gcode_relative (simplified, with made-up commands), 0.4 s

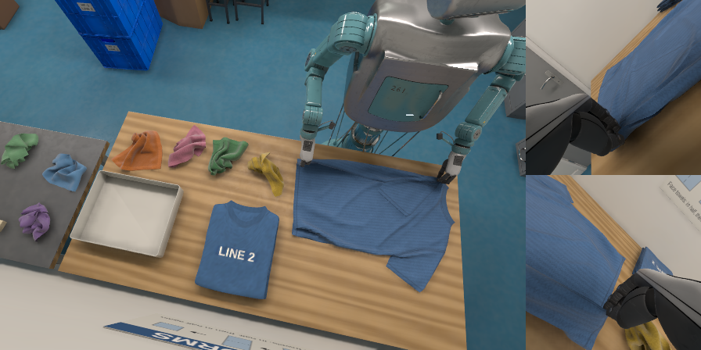R 286 -290 875, -8 -1 -100, 100 0 -8, 0, tips 13 49 121, 21 53 125, 5 50 122. L 224 308 811, 15 1 -99, -99 0 -15, 0, tips 17 -41 123, 21 -57 126, 5 -55 125. Base. Camera 816 -358 1982, -36 -8 -93, -20 98 -1

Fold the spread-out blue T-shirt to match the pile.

T1 G91 G1 X22.7 Y-0.1 Z-22.9 A-0.1 B6.1 C0.0 S0.4
